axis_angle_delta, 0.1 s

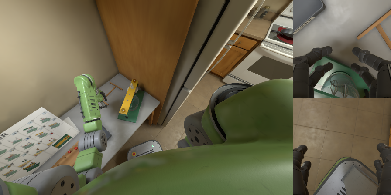R -172 -260 566, -40 -25 -88, -64 76 8, 126, tips 18 -74 147, 18 74 147, -18 74 147, -18 -74 147. L 514 170 1001, 0 -1 -100, 100 -10 0, 37, tips 18 26 147, 18 -27 147, -18 -26 147, -18 26 147. Base. Head -20 60. Camera 94 -23 1661, 47 -17 -87, -34 -94 0

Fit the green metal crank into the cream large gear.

right rotation: 0.93 0.37 0.00 0.1; index: 0.0 0.0 0.0; middle: 0.0 0.0 0.0; ring: 0.0 0.0 0.0
left position: -3.3 4.2 -1.9; rotation: 0.19 0.07 0.98 2.1; gripper: 3.7; thumb: 0.0 0.0 0.0; index: 0.0 0.0 0.0; middle: 0.0 0.0 0.0; ring: 0.0 0.0 0.0
